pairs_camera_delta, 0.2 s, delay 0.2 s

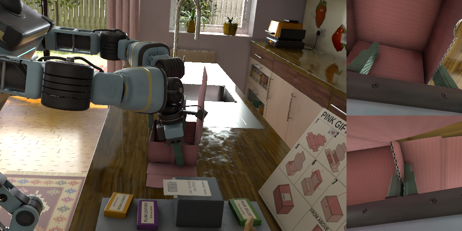R 18 127 1073, 17 93 33, 5 33 -94, 2. L -21 54 1222, -5 92 38, -100 -7 3, 89. Base. Camera 1270, 7 -95 -32

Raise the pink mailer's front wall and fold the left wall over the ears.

R: position x=-1 y=+16 z=-3 rotation rx=-1.2 ry=-0.3 rz=+0.4 grip=-2 | L: position x=+4 y=+12 z=+25 rotation rx=+1.8 ry=-2.0 rz=-0.2 grip=-1 | base forward=+0 left=+0 turn_left=+0.0
